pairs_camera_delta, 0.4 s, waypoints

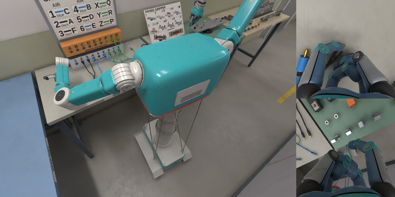R 328 -558 1067, -16 51 85, 72 65 -25, 0, tips 0 18 95, 15 0 123, 0 -16 67, -15 0 123. L -620 -97 1005, -48 54 69, -88 -31 -36, 0, tips 0 -18 95, 15 0 123, 0 16 67, -15 0 123. Base. Camera 1597, 1 -62 -78

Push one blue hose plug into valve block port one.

R: position x=+0 y=+0 z=+0 thumb thumb_x=+0 thumb_y=+6 thumb_z=-11 index index_x=+0 index_y=+0 index_z=+0 middle middle_x=+0 middle_y=+0 middle_z=+9 ring ring_x=+0 ring_y=+0 ring_z=+0 | L: position x=+55 y=+2 z=-22 rotation rx=+0.0 ry=-5.0 rz=-5.2 thumb thumb_x=+0 thumb_y=-6 thumb_z=-10 index index_x=+1 index_y=+0 index_z=+0 middle middle_x=+0 middle_y=+1 middle_z=+9 ring ring_x=+0 ring_y=+0 ring_z=+0 | base forward=+0 left=+0 turn_left=+0.0
